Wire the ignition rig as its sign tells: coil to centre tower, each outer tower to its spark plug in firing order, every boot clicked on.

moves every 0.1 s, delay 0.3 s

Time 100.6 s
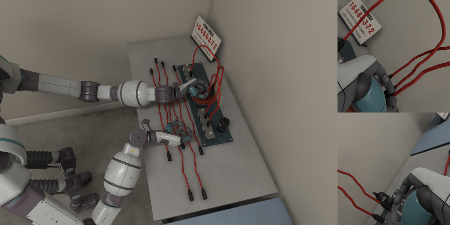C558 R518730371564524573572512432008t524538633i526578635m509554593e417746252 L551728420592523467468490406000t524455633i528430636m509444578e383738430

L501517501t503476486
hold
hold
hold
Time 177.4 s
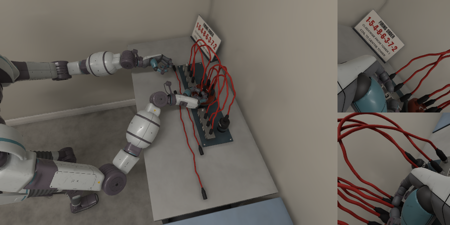C558 R542729423564523573572515432000t526546633i528571636m509556579e430747311 L497730466578524441443487419008t524462634i526421635m509446593e329740474

R500512499t502522487i503478485 L497498498502502501500t500501500i500499500
R500507499t500512493i501488491m500499505e500500497 L493494495505505503500
R500503499t499498499i499502497m500501509e502499497 L494492492509510505500
R499500499t499491501i498508499m500499512 L496494488513514507500
R498500497t500490501i499508500m500498507 L498496487515516507500
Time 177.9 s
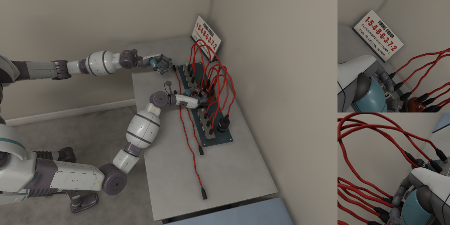C558 R542729423564524573572515432000t525546633i528571636m509555580e430747311 L495729465575527440441489420009t524462634i526421635m509446593e327738477

R497497496t500492501i499507501m500499505 L499497487516516507500
R493496491t500498500i500502500 L501499487517516507500
R487495485 L503501487517516507500
R482495475t500501500i500499500e492508474 L504502487517516506500
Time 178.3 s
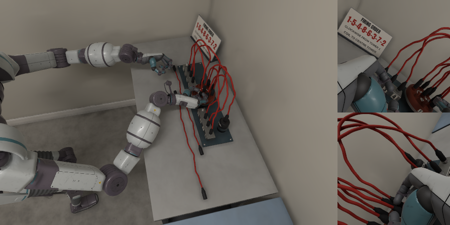C558 R541729422564525573572515432009t524537633i526579635m509554591e430747310 L494728460561543434428496431009t524463634i526420635m509446593e328726487

R480494465498499500500e493506463 L504501487518516505500
R480494452492496502500e499499447 L504502487519514505500
R483493443485493503500e507489433 L505502486520513505500
R487495438479490505500e514477425 L506504486520512505500
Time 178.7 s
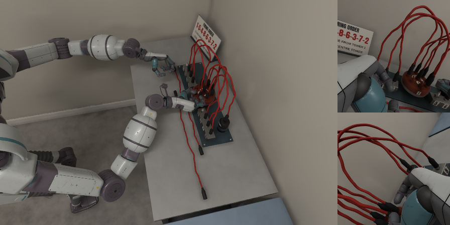C558 R535726412563525573572515432010t524537633i526580635m509554593e427750300 L495729454540566436413505451009t524463634i526420635m509446593e337710494

R491498438476489506500e516467424 L506504486521511504500
R494498439474488506500e517459427 L506505486521509504500
R496499442473487507500e516454432 L506506485522508504500
R498500444472487507500e514451439 L506507485522506505500
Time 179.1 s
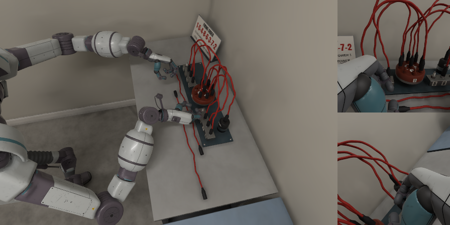C558 R529725391555544571578504438010t524537633i526580635m509554593e430746279 L496731450526582450406509467009t524463634i526420635m509446593e345705494

R500501446472487507500e512450446 L507507486523504505500
R501503448473487507500e509451453 L507510485523503505500
R502504449473487507500e507454460 L508511485523501506500
R503505450473487507500e505457466 L509511486523499506500
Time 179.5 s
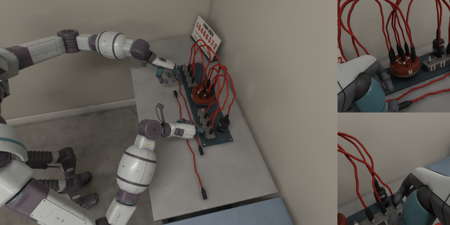C558 R527726364537575554589488456010t524537633i526580635m509554593e437724247 L499735444515597479402511482009t524463634i526420635m509446593e357698492

R504506451473487507500e504461472 L510512487523497507500
R505508451473488507500e502464476 L511514488522496508500
R505509451473488507500 L512516489521496509500
R506512450473488507500 L511515491518496508500
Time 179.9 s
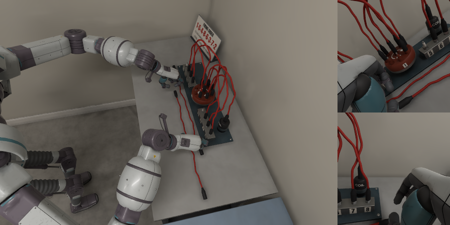C558 R527729345524592531596483476010t524537633i526580635m509554593e439710235 L501739441507599507401508485009t524463634i526420635m509446593e367695487

R507515448474488507500 L510515494514496507500
R509519448475488506500 L509512497509497504500
R511522449476489505500 L507511499505499502500
R513524458480491504500 L503507500
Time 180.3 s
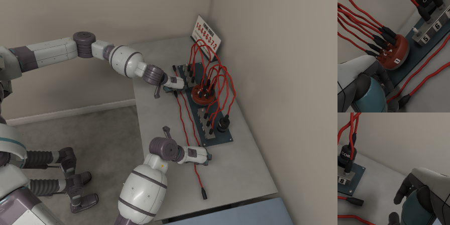C558 R529734320511599492599489501010t524537633i526580635m509554593e439695224 L506745438493593536402500480009t524463634i526420635m509446593e385692474

R513523470485493503500 L501503500
R511521484490496502500e503500503
R509517493494497501500
R505509498497499501500
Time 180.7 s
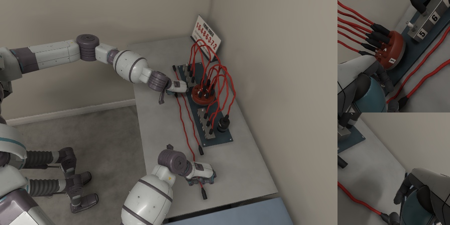C558 R534743301509593465598497517010t524537633i526580635m509554593e438691221 L507748438491591540402499479009t524463634i526420635m509446593e388692471

hold
R500500501
hold
hold
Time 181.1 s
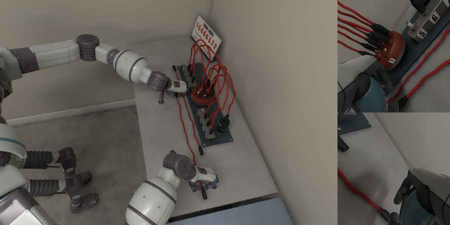C558 R537748299508591460598500519010t524537633i526580635m509554593e439692222 L508748438491591540402499479009t524463634i526420635m509446593e388692471

hold
R500511500499499500500 L500511500e500502499
R501521499 L499521500e498507498
R501526500 L499526500e498511497
R501522500 L500522500e498510497
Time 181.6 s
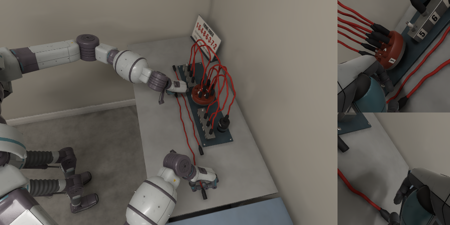C558 R537748299508591460598500519010t524537633i526580635m509554593e439692222 L507748438491591540402499479009t524463634i526420635m509446593e388692471

R500517500 L500517501e499507498
R500511499 L500512501
R499507500 L500507500
hold
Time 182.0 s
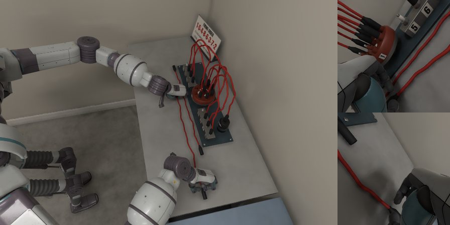C558 R537757299508591459598500520010t524537633i526580635m509554593e439695224 L507757438491591540402499479009t524463634i526420635m509446593e388696470

hold
Ri500499500 Li500501501
Lt500498500
Rt500504500i501496501 Lt500495500i500504501
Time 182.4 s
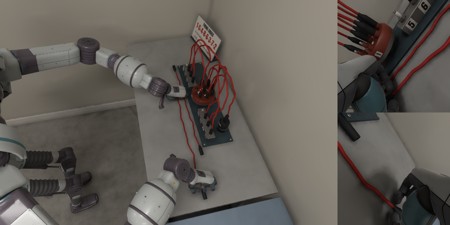C558 R537759298509591460598500520010t524537633i526580635m509554593e438696224 L507760438492591540402500479009t524463634i526421635m509446593e387697470

Li500504501
Rt500504500i501496501 Li500505500
Ri500495500 Lt501498500i501505500
Rt500502500i500495500 Lt501498500i501505500
Rt500503500i500495501 Lt500497499i500505500
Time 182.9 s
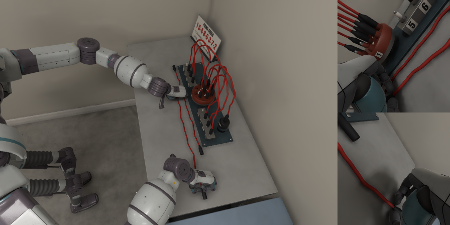C558 R537759299509591460598500520005t524541633i527577635m509554593e438696224 L508759438492591540402500479003t524458634i526423635m509446593e387697469

Rt500503500i501496501 Lt500497499i501505500
Rt500503498i500497499 Lt500496500i501505500
Rt501512493i502489493m500500497 Lt501497498i501505498m500500499
Rt503520488i504481488m500499496 Lt502487493i503514493m500500497
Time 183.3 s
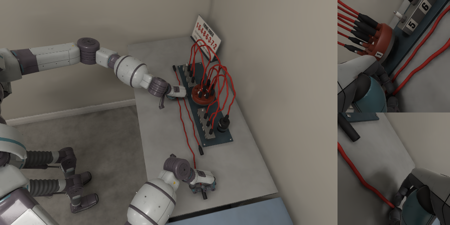C558 R537759299509591460598500520001t524542634i527573635m509554593e438696224 L508759438492592539402500479000t524456633i527426636m509446593e387697469

Rt503522487i504479487m500499496 Lt503478487i504522487m500501496
Rt504522488i505479487m500500496 Lt504477486i505523486m500500496
Ri504479488m500500496 Lt503478487i504523486m500500496
Rm500500496 Lm500500496
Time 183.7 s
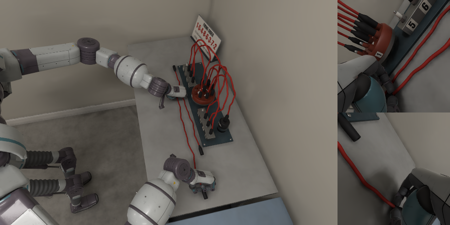C558 R537759299508591460598500520000t524545631i528571634m509554589e438696224 L508759438492592539402500479000t524453632i528428635m509446590e387697470

Rm500500496 Lm500500496
Lm500500496
R500502500500500500500t504521489i504480488m500500496 L498503500499500501500t504480488i505522487m500500496
R499498500504499498500t504518491i504482490 L498499501497501499500t503482490i504519489m500500496
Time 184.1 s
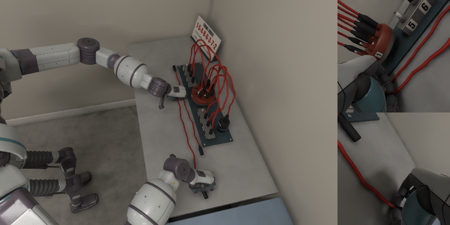C558 R537759299508591460598500520000t523545632i527571634m509554584e438696224 L508759438492592539402501479000t524453632i527428635m509446585e387697469

R498492500508498496500t503517492i503484491m500501497 L497493502494501497500t503484491i504518490m500499497
R497484501514497492500t503516493i503485492 L496483505489502493500t503485492i503516491
R497477505519496489500t503513494i503487493m500502498 L496475508485504490500t503487493i503515492m500498498
R495476509522496488500t503514493i502486492 L496474514484504489500i503514493m500499499
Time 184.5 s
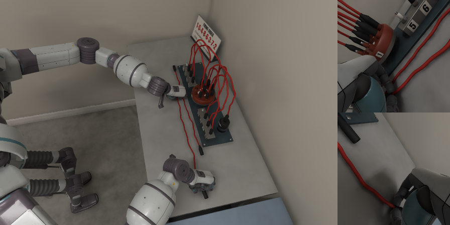C558 R537758299511593465598496521000t523545632i527570634m509554580e436695221 L507759438494593536402502480000t524453632i527428635m509446580e385697472

R496477513523496488500i501486493 L496476517484504488500t502487493e465501528
R497480517523496488500t503514494 L497478520483504488500e463501527
R497481520523497488500 L497479522483504488500t502487494e463503524
R495483524523498488500 L497480524483503487500e463505521
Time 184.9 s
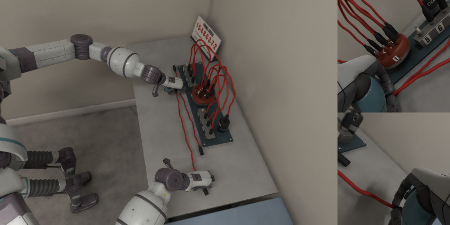C558 R536749304528596493594474522000t523545632i527571635m509556578e428686210 L506749441510598515402513483000t524453632i528428635m509444578e372698482

R494484528524499489500 L496481525483502487500
R494485532524502489500 L496482525483500487500
R495487535523504489500e492542511 L497483525483498488500
R495489538523507490500e492556519 L498486525483496489500
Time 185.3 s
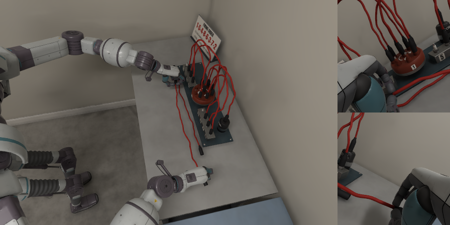C558 R535742313541589520589456515000t523545633i527570635m509556578e424684206 L506741449526596495405525483000t524453633i528428635m509444578e361699489

R494488540523509491500e491567529 L498486525482494490500t502489495i501512494
R493489543523512492500e490576540 L497489524482493491500t502491496i501511495
R493489544522513493500 L497488523483492492500t502492496i501510495
R493491545521514495500 L498490522484491493500t502493497i501509496
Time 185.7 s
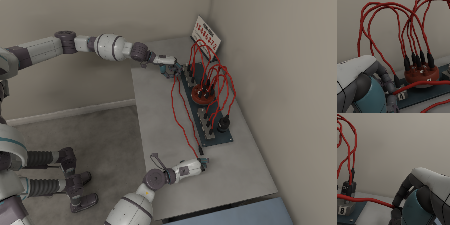C558 R533736329554572544582443492000t523545633i527570635m509556578e421699209 L505734458542587475411535472000t524453633i528428635m509444578e349702494

R493492546520515496500e491572570 L499491520484490494500t502491496i501510495
R493492546519516497500e493565578 L499493518484489495500t502489495i502512494
R493493547519517497500e493557584 L499493516483489496500t502487494i502513493
R492494548519518498500e492549590 L499494515483489496500t503487493i503514492
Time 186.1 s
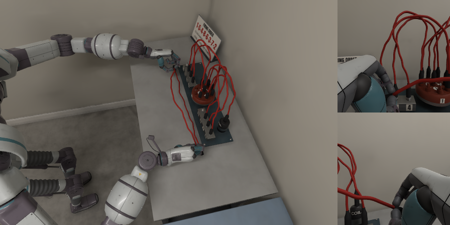C558 R530730349569551552572445457000t523545633i527570635m509556578e416736235 L505728468556572460420535451000t524454633i527428636m509444578e340709494

R492494549519518499500e493539595 L499493514484489496500
R492495550518519500500e493530597 L499496511483489497500
R493495549518519501500e494520598 L500495508483488497500
R495495549518519501500e498509594 L501496506483488497500
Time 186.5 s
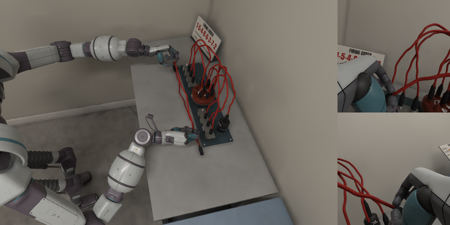C558 R528727368582536545557460429000t523545633i527570635m509556578e412756270 L504725474567558454431525432000t524454633i528429636m509444578e337719489

R499496547518519501500e510494583 L502497502483489497500
R506497545518519501500e516484578 L503498497484489497500
R514497542518519501500e514479580 L503498492484489496500
R520500538517519502500e511475581 L504500488484489496500
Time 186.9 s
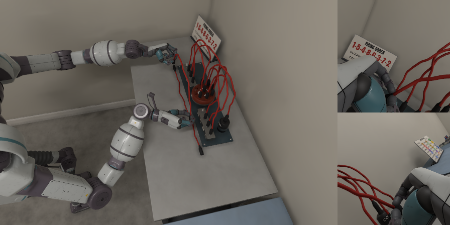C558 R526726384590528533539478411000t523545633i527570635m509556578e411761298 L505722477576545453443511419000t524454633i528429636m509444578e337727483

R524501534516518502500e517466571 L504500485484489496500
R527503524512513502500e525465544 L503500487488492497500
R530505511507507502500e525472522 L502500491494495498500
R527508502 Lt502490495i501511494
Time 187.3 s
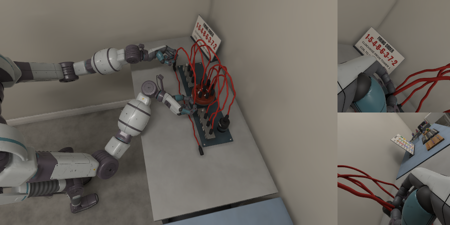C558 R534726401597524511510505401000t523545633i527570635m509556578e417749337 L507721473586528457458491410000t524454633i528429636m509444578e341743466

R521507501 Lt501494497i500507496
R512504500 L500499500i500507497
Rt503513494i502487493
Rt503511495i502489494
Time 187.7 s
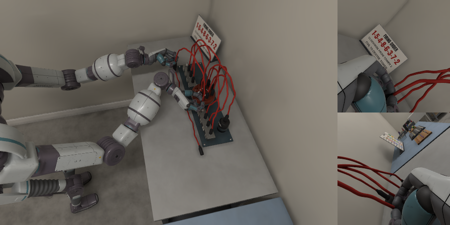C558 R545728404597524506503512401000t523545633i527570635m509556578e425741344 L507721471588525459461487409000t524454633i528429636m509444578e343746461

Rt502507497i501492496
R500500500t502506498i501493497
hold
hold
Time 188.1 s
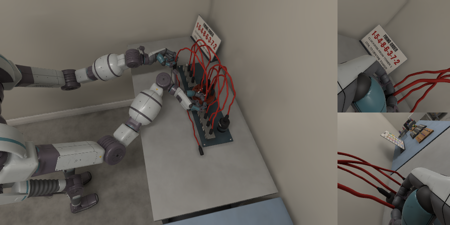C558 R546729404597525506504512401000t523545633i527570635m509556578e425740344 L507721471588525459461487409000t523454633i527429636m509444578e343746461

hold
Re504498498
Re513493490
Re522489483
Rt503508497e525486480
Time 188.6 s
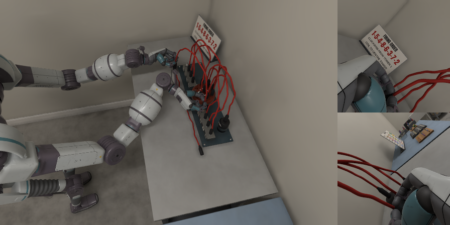C558 R546729404597525507504512401000t523544633i527571636m509556578e426740344 L507721471588525459461487409000t523454633i527429636m509444578e343746461

R500501500t503509496i502491495e525485481
Rt503511495i502489494e525482483
Rt503512494e524482484
Rt503514494i503487493e523480485
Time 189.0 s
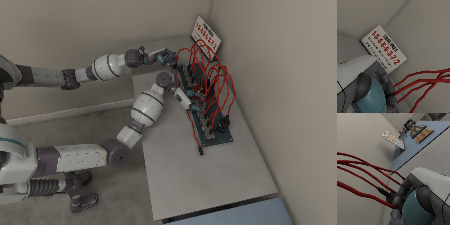C558 R546729404597524506504512401000t523544633i527571636m509556578e435735336 L507721471588525459461487409000t523454633i527429636m509444578e343746461

Rt503514493i503486492e520482488
R501500499t503514493
hold
Rt502509496i500490495
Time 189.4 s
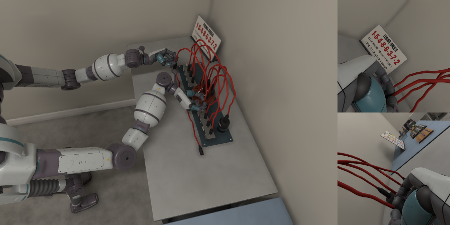C558 R546729404597524506504512401000t523545633i528570636m509556578e442729332 L507721471588525459461487409000t523454633i527429636m509444578e343746461

Rt502506497i500493496
hold
hold
hold
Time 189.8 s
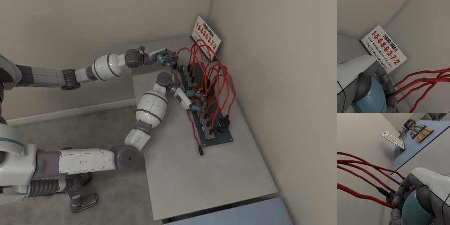C558 R546729404597524506504512401000t522545633i528570636m509556578e445727330 L507721471588525459461487409000t523454633i527429636m509444578e343746461

hold
R503502500501500505500e497501504
R506504499501500508500e494504509
R505506499501500506500
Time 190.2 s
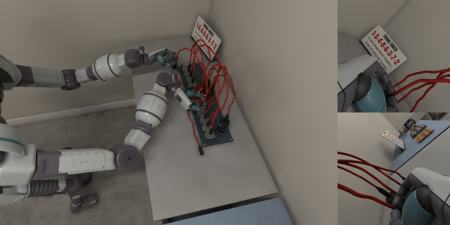C558 R546729404597525506504512401000t523544633i527570636m509556578e445727330 L507721471588525459461487409000t523454633i527429636m509444578e343746461

R501508499500500503500
R500507500
R500507500
R500505500
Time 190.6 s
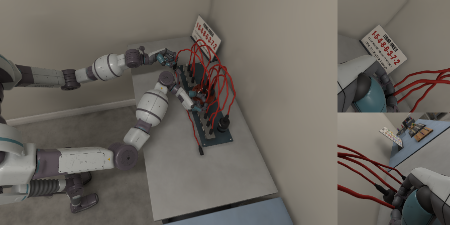C558 R547731404594533507503513401000t523544633i527570636m509556578e443728332 L507721471588525459461487409000t523454633i527429636m509444578e343746461

hold
hold
hold
R498506500t503510496i502490495m500500501
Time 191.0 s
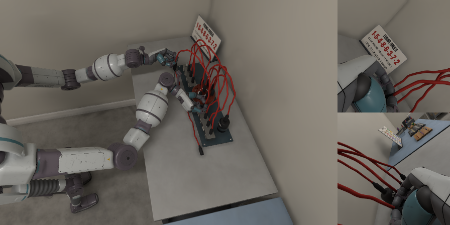C558 R547733404594533507503513401000t523544633i527570636m509556578e443729332 L507721471588525459461487409000t523454633i527429636m509444578e343746461

R497512500t503512495i502489494
R497515500
R497516499t503514494i502487493
R498518500t503516492i503485491
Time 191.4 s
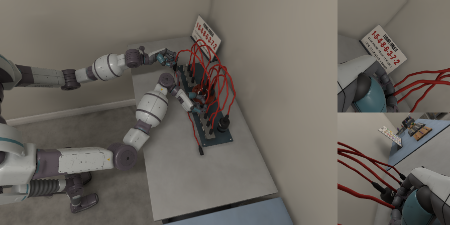C558 R547735404594533507503513401000t523544633i527570636m509556579e442729332 L507721471588525459461487409000t523454633i527429636m509444578e343746461

R499521500t504519491i504483490
R499519501t503521489i504481488
Rt504523487i505479486
Rt504526485i505477484
